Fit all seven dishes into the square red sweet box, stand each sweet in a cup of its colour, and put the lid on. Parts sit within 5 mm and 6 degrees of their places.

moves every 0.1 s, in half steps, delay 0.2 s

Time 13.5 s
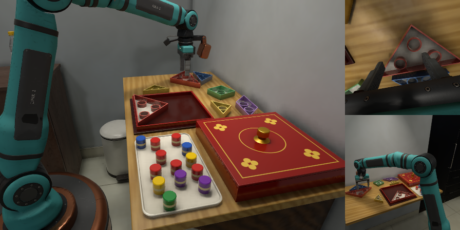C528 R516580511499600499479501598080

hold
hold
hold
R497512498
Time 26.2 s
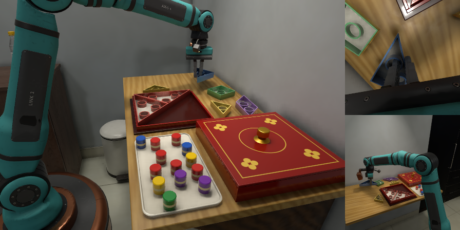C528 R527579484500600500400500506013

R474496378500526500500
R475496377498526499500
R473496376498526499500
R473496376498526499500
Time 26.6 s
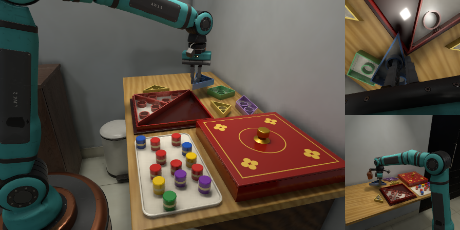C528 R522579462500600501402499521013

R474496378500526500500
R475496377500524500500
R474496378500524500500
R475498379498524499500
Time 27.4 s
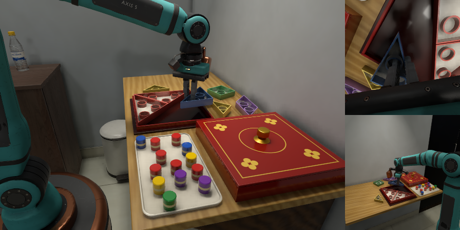C528 R513579419500600500414500551013

hold
R498498496498502499500
hold
hold
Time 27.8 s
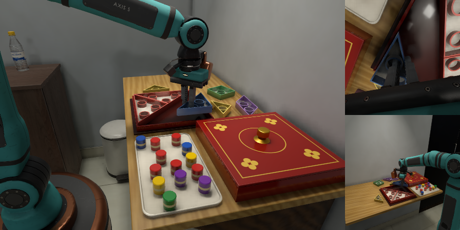C528 R512580413500600500416500554013

hold
R499498502500498500500
R499502502
R499506502
R498508499
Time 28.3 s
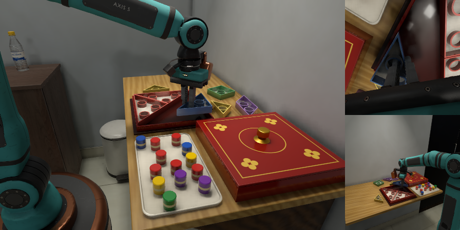C528 R512581413500600500416500554013

R498508499
R498508499
R497508501
R497510501
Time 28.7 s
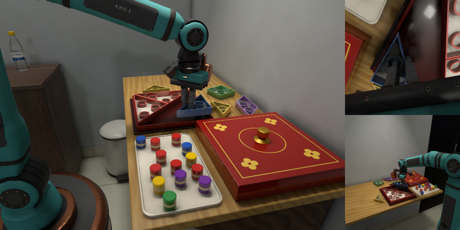C528 R512583413500600500416500554013

R498510499
R498510499
R498508499
R498508499
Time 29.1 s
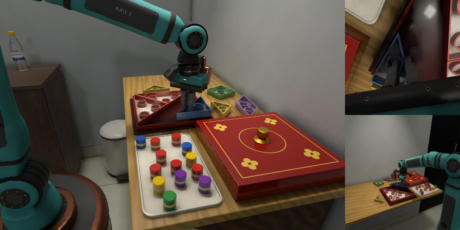C528 R512585413500600500416500554013

R500508500
R500510500
R500510500
R498508499
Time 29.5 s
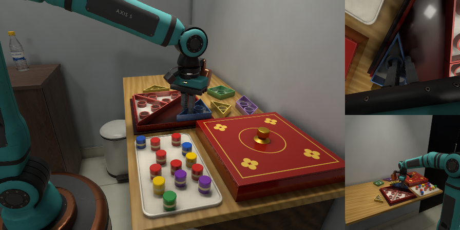C528 R512587413500600500416500554013

R498504499
R497502501500500500510
hold
hold
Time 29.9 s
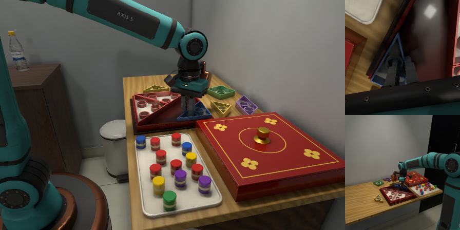C528 R512589413500600500416500554013

R498498499
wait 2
R498476499
R504456501500498500500
R532444507501486498500
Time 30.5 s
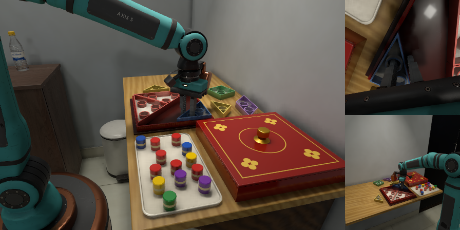C528 R512588413500600500416500553023

R563452514501474498500
R590470520500464500500
R604484525500460500504
R606494526500456500500
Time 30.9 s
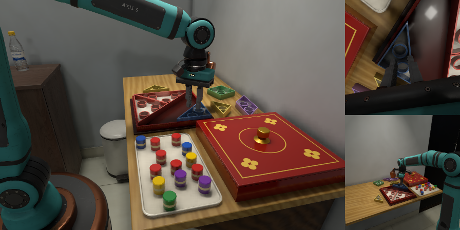C528 R521580415500600500409500542023

R609498525500456500500
R607498524500456500500
R607498524500458500500
R604498525501458498500
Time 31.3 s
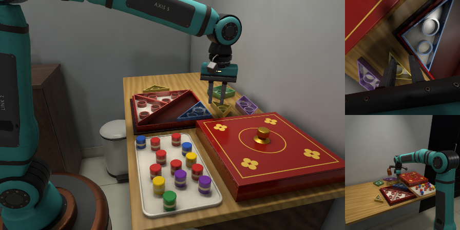C528 R541579420499600500401499516027

R598502523501460498500
R580506518501468498500
R554508513500478500500
R529506507498488499500
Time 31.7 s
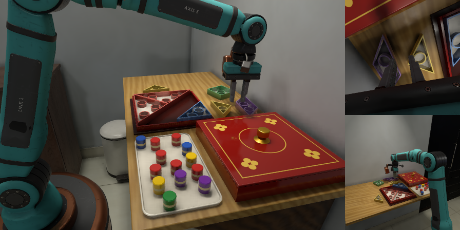C528 R557580424500600500400500493027

R511500502
hold
hold
hold
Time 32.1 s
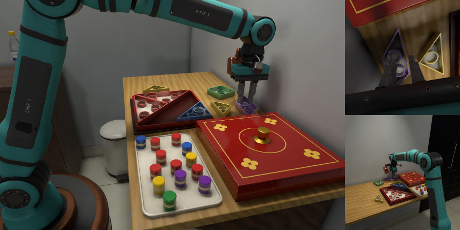C528 R563581425500600499401500486027

R500514500
R500528500500498500500
R500540500
R498536499
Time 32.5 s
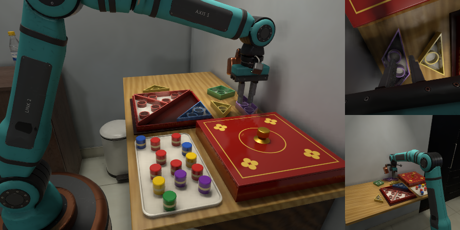C528 R563583425500600499401500486027

R498530499
R498524499
R498516499
hold
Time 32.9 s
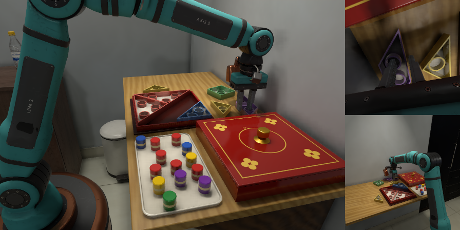C528 R563589425500600499401500485027

hold
hold
R498496499501500498485
hold
hold
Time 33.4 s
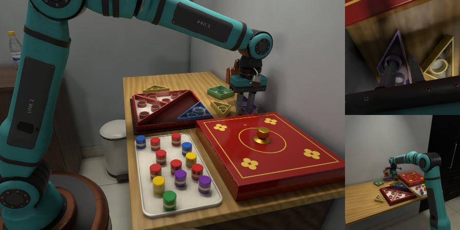C528 R563591425500600499401500485027

hold
hold
R498498499500500500493
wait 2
R497480501
R490460500
R468440505
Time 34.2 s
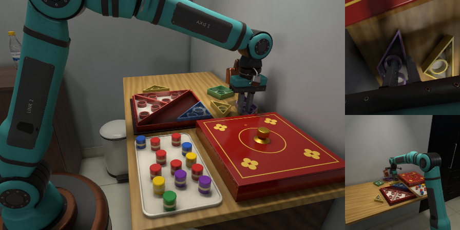C528 R563591425500600500401500485018

R440432510500498500500
R414446516502496501500
R397466520502496501500
R388486523502496501500
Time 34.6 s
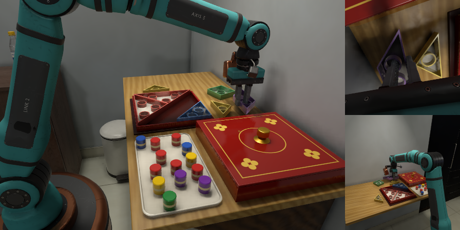C528 R557581426500600499401500484018

R385494523500496500500
R385496523500496500500
R385496523500496500500
R389498521502496501500
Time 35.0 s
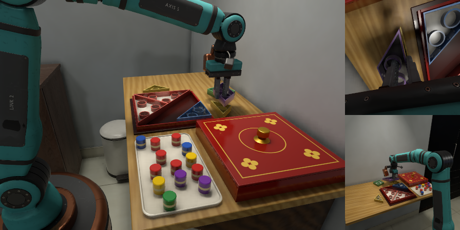C528 R537579431500600500402500482018

R397500520502496501500
R419504515502496501500
R444508511
R471506504
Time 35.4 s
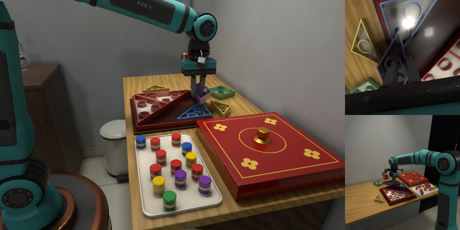C528 R520579434500600500402500479018

hold
R496498499500500500504
hold
hold
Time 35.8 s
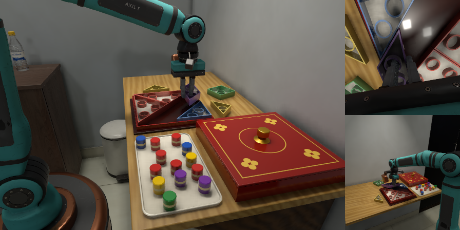C528 R513581436500600500402500478018

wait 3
R500500500500498500500
R500504500
R498508499
R498508499
R498508499
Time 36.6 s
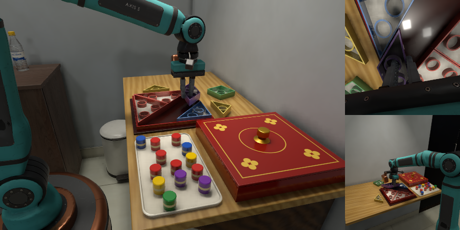C528 R513581436500600500403500478018

R498508499
R498510499
R498510499
R498508499
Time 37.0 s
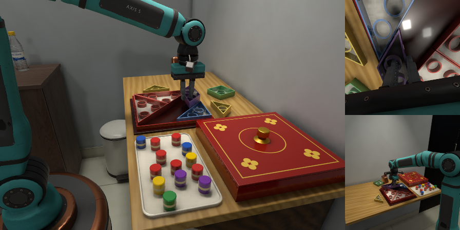C528 R513583436500600500403500478018

R498508499
R498508499
R498508499
R498508499
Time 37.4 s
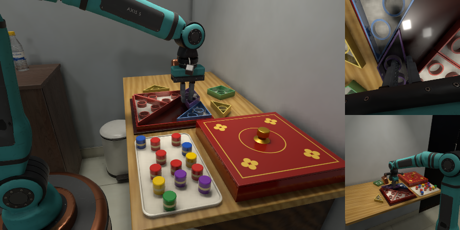C528 R513586436500600500403500478018

R498508499
R498508499
R498506499
hold
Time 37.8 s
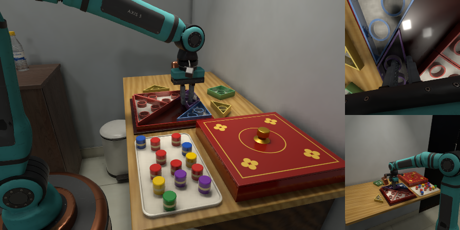C528 R513588436500600500403500478018

R498500499501498498510
R498498499501498498509
hold
hold
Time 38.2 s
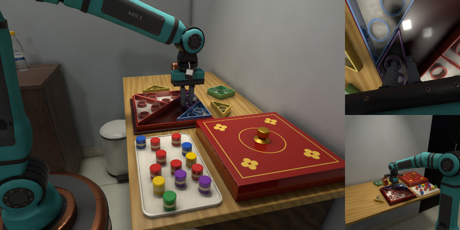C528 R513589436500600500403500477025

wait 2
R498476499
R496456502
R486436517500490500500
R473436537500480500500
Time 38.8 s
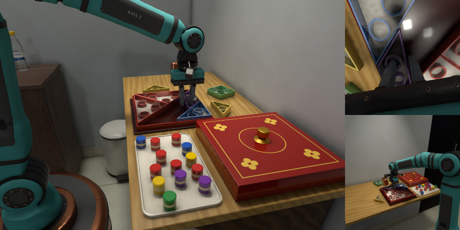C528 R513586436500600500403500477027

R458452558500470500500
R448474573500464500495
R442488582500458500500
R442496586500456500500
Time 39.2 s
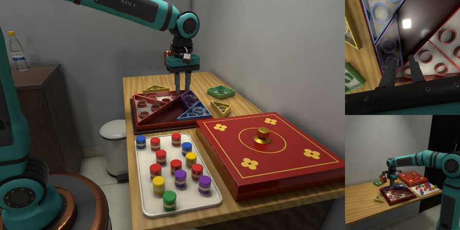C528 R506577445500600500408500462026

R440498585502456501500
R440498585502458501500
R441498583502458501500
R441498583500458500500
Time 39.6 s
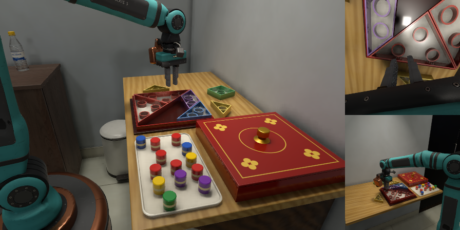C528 R496577461500600500422500438022

R442502582500458500500
R446508577502462501500
R460518560502470501500
R474522538502480501500
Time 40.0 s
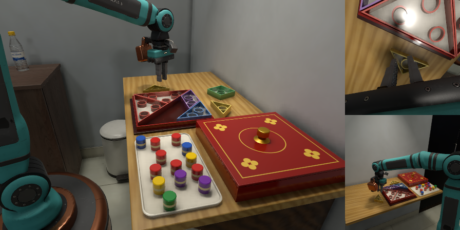C528 R486577476501600499440500420022

R486518517
hold
hold
hold
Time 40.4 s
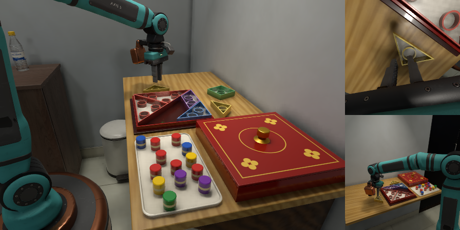C528 R483581481500600500447500415022

R498512499
R500528500
R500540500
R500538500
R498532499
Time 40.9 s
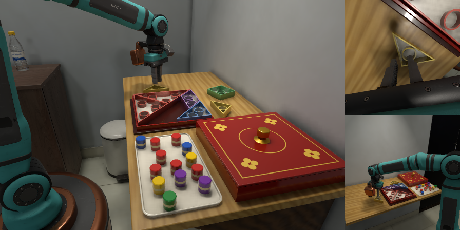C528 R483583481500600500447500415022

R497526498
hold
R498504499
hold
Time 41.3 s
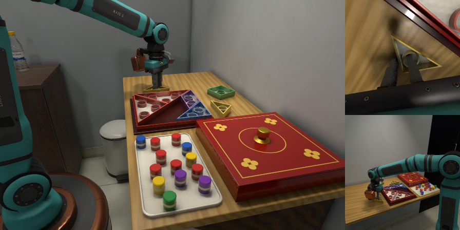C528 R483590481500600500447500415022

R499498497500500500486
R499498497
hold
hold
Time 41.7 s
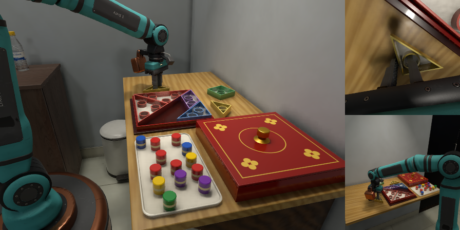C528 R483591481500600500447500415012

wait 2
R499476494
R500454486
R501434455
R504434423
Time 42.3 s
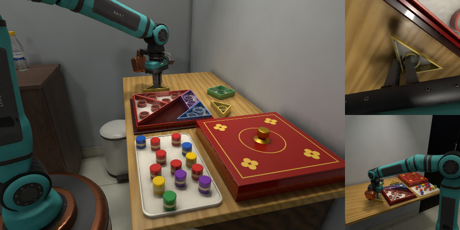C528 R483588480500600500447500415012

R508452392
R509474376
R509490369
R509496366498502499500
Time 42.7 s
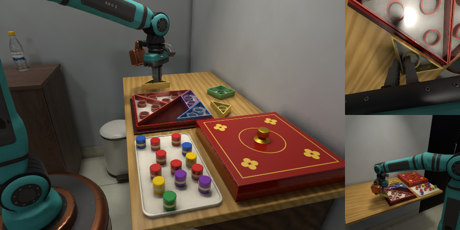C528 R484579467500600501447501415012

R509498366
R509498366
R511498367
R511498367
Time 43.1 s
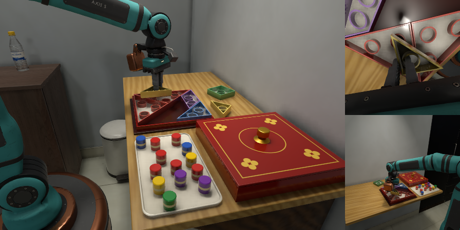C528 R486579440500600501447501415012

R511498367497502501500
R508502375
R506506398
R505510428
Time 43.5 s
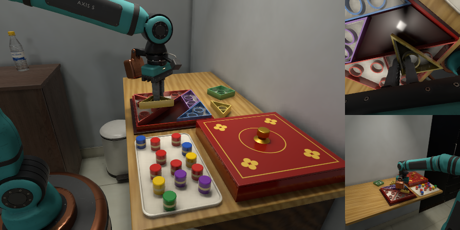C528 R488579417500600501446501416012

R503508461
hold
hold
hold
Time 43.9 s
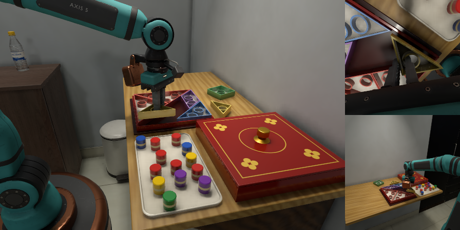C528 R489580408500600500446500416012

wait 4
R497498501
hold
hold
hold
R500500500
R500502500500498500500
R498506499
R497506501500498500500
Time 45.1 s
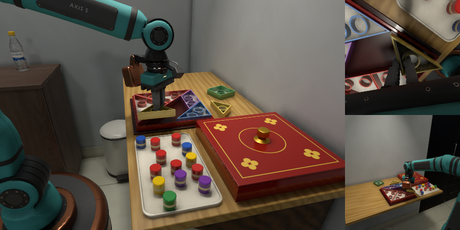C528 R489581408500600500446500416012

R497508501
R497508501
R498510499
R498510499
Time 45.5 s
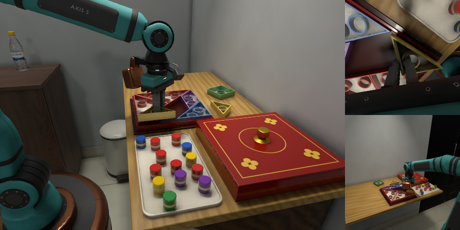C528 R489582408500600500447500415012

R498510499
R498510499
R498508499
R498508499
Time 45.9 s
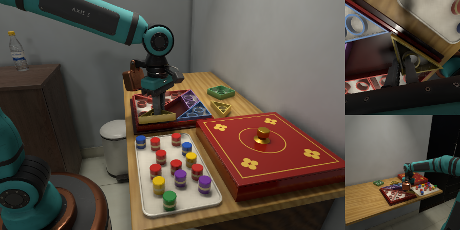C528 R489585408500600500447500415012

R497508501
R499510502
R500510500
R500510500
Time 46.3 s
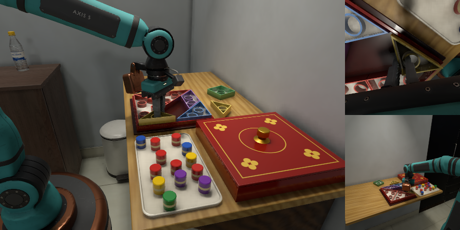C528 R488587408500600500447500415012

R498506499
hold
R498500499500500500510
hold
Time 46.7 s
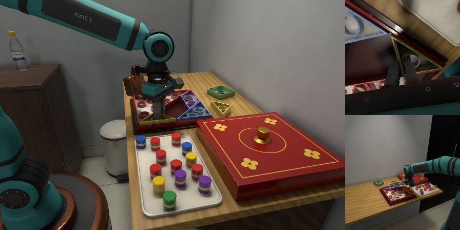C528 R489589408500600500447500415012

hold
hold
R497498501
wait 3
R498478499
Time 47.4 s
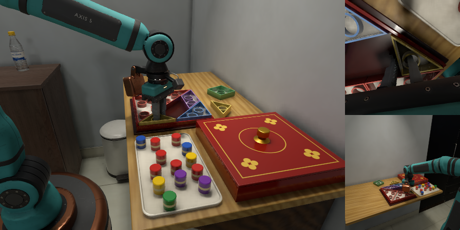C528 R489589408500600500447500415022

R502456501
R520438509
R546436521
R577454533
R598474540
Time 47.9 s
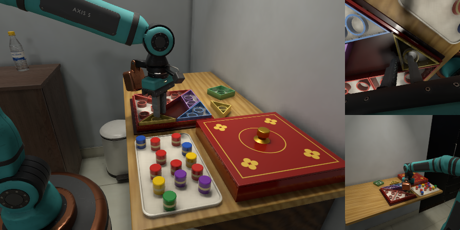C528 R489583408500600500447500415022

R609490545
R611496546
R610498548
R611498546
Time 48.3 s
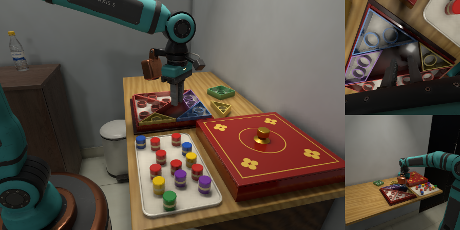C528 R506577415499600500447499415022

R611498546
R611498546501502498500
R608502544
R600508541
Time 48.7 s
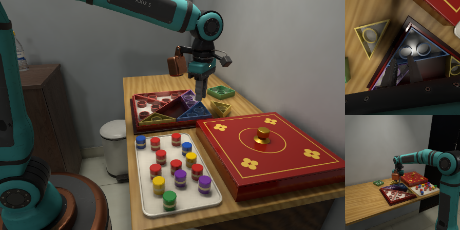C528 R526577424499600500447499415022

R575518532
R549522521
R522516510
hold
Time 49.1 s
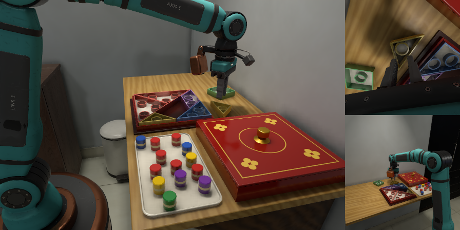C528 R545579432499600500446500416022

hold
hold
hold
hold
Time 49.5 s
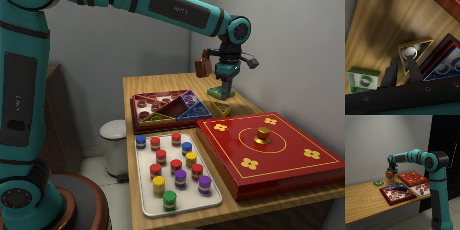C528 R547581432500600500446500416022

R498514496
R498528496
R499540497
R498538499
R498532499
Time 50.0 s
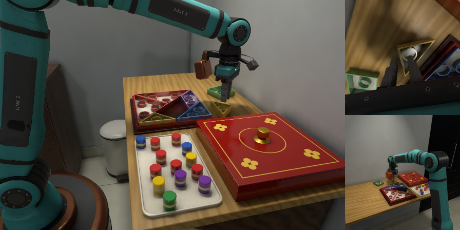C528 R547584432500600500446500416022

R498524499
R498514499
R498506499
hold
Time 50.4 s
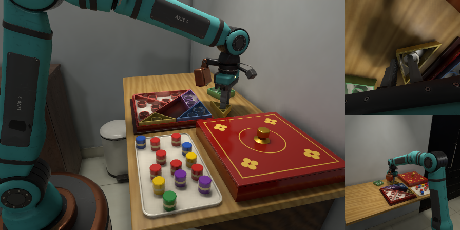C528 R547590432500600500446500416022

hold
R498496499500500500486
hold
hold
